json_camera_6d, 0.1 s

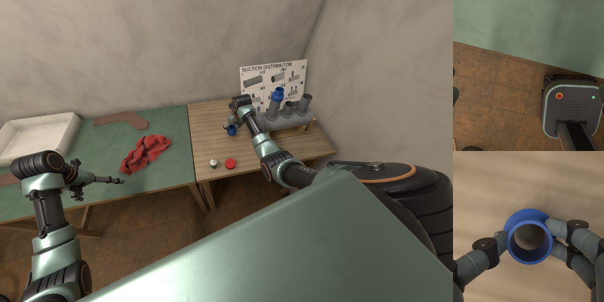R 33 -137 875, -14 29 95, 89 -38 25, 30, tips 0 -24 145, 12 22 146, -12 24 146. L -511 153 611, -4 49 87, 91 -34 23, 126, tips 0 75 145, 12 -74 147, -12 -74 147. Base. Head -24 56. Camera 714, 0 -55 -83
{"right": {"position": [0.033, -0.137, 0.875], "rotation": [-0.428, -0.879, 0.210, 0.893, -0.376, 0.248], "gripper": 0.030, "thumb": [0.000, -0.024, 0.145], "index": [0.012, 0.022, 0.146], "middle": [-0.012, 0.024, 0.146]}, "left": {"position": [-0.511, 0.153, 0.611], "rotation": [-0.406, -0.805, 0.432, 0.913, -0.339, 0.227], "gripper": 0.126, "thumb": [0.000, 0.075, 0.145], "index": [0.012, -0.074, 0.147], "middle": [-0.012, -0.074, 0.147]}, "base": [0.000, 0.000, 0.000], "head": [-0.420, 0.981]}

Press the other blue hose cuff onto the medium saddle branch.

{"right": {"position": [0.041, -0.164, 0.852], "rotation": [-0.426, -0.882, 0.201, 0.893, -0.374, 0.251], "gripper": 0.015, "thumb": [0.000, 0.002, 0.133], "index": [0.012, 0.001, 0.139], "middle": [-0.012, 0.001, 0.138]}, "left": {"position": [-0.511, 0.153, 0.611], "rotation": [-0.406, -0.806, 0.432, 0.913, -0.339, 0.227], "gripper": 0.126, "thumb": [0.000, 0.075, 0.145], "index": [0.012, -0.074, 0.147], "middle": [-0.012, -0.074, 0.147]}, "base": [0.000, 0.000, 0.000], "head": [-0.420, 0.981]}
